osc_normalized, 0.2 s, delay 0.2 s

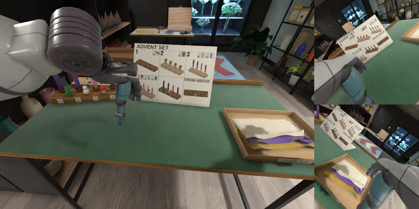R 593 -529 174, 4 0 -100, 98 18 4, 98, tips 21 -2 153, 30 117 155, 6 117 155. L 621 123 164, -1 0 -100, -98 18 1, 104, tips 21 4 153, 30 -121 155, 5 -120 155. Base. Head 4 37. Camera 263 6 448, 80 6 -60, 7 -100 0

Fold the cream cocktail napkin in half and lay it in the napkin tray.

[-0.030, -0.004, 0.016, 0.000, 0.000, 0.000, -0.79, 0.000, -0.015, 0.000, 0.000, 0.010, 0.000, 0.000, 0.012, 0.000, -0.046, 0.231, 0.000, 0.000, 0.000, 0.000, -0.89, 0.000, 0.019, 0.000, 0.000, -0.017, 0.000, 0.000, -0.018, 0.000, 0.000, 0.000, 0.000, 0.000, 0.000]
